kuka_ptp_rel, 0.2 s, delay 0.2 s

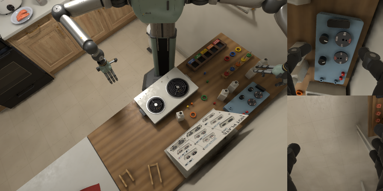R joints 94 71 -111 124 -75 -8 104, 390 -345 181, 0 0 -100, 78 62 0, 115, tips 0 -67 145, 23 66 147, 0 66 147, -23 66 147. L joints 98 79 -119 56 -76 15 -63, 375 718 185, -5 -5 -100, 64 76 -7, 74, tips 0 46 145, 23 -103 128, 0 -45 147, -23 -103 128. Torso joints 916. Base. Camera 963 122 1204, -38 -17 -91, -13 98 -13

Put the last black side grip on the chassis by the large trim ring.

R: PTP_REL {A1 -0.06, A2 0.05, A3 -0.04, A4 -0.33, A5 0.13, A6 0.09, A7 -0.38}
R: GRIP(114.9)
L: PTP_REL {A1 0.12, A2 0.00, A3 0.07, A4 0.28, A5 -0.12, A6 -0.23, A7 0.24}
L: GRIP(73.0)
SET_base({forward -0.3, left 0.5, turn_left 0.04})
